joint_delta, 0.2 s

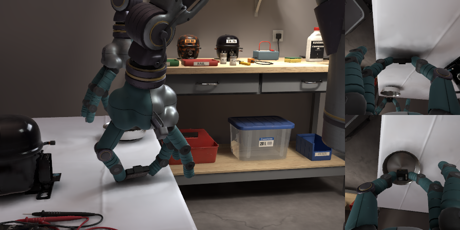R joints 38 41 -30 108 31 17 -56, 337 -722 93, 2 -3 -100, 87 -50 3, 32, tips 0 -32 232, 37 124 232, 0 29 234, -37 124 232. L joints -46 96 -21 52 36 48 170, 586 -457 30, -17 -27 -95, 87 -50 -2, 54, tips 0 42 231, 37 -123 233, 0 -40 234, -37 -124 232. Torso joints 230. Camera 1230 107 359, -79 -57 -23, -58 81 1

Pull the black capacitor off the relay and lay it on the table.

R500500500500500500500485t500512496i500500500m500483494r500500500 L502506498489498509505485t500494499i500500500m500511498r500499500
